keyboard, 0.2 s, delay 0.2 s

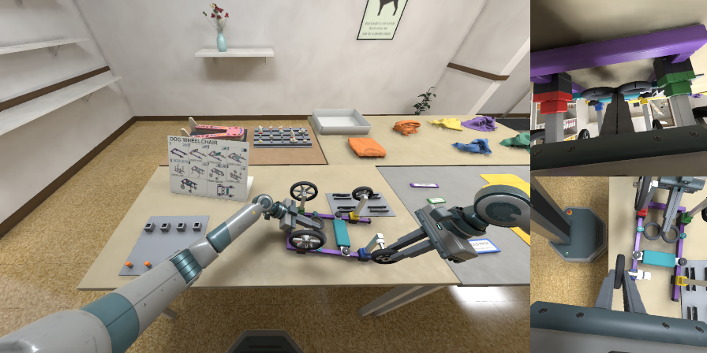R 387 528 232, -34 94 4, 13 0 99, 16. L 215 666 405, 88 46 -11, 12 -1 99, 0. Base. Head 0 43. Camera 709, 0 68 73, 100 0 0

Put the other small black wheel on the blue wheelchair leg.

R> x16 L> z5
